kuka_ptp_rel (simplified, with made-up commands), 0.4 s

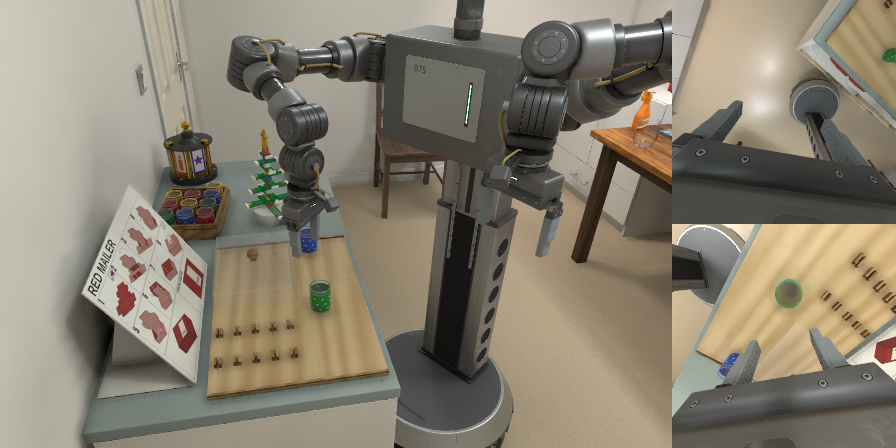R joints 99 11 -111 101 -70 5 73, 491 -89 171, 0 0 -100, 96 29 0, 70. L joints 140 50 -127 128 -75 27 150, 408 350 359, 0 0 -100, -19 -98 0, 110. Torso joints 841. Base. Camera 1099 647 801, -59 -62 -52, -72 70 -1

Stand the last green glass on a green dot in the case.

R: PTP_REL {A1 -5.27, A2 -6.33, A3 -2.25, A4 -8.42, A5 2.72, A6 -2.30, A7 -6.68}
R: GRIP(72.5)
L: PTP_REL {A1 0.04, A2 -0.18, A3 0.14, A4 0.23, A5 0.07, A6 0.06, A7 0.41}
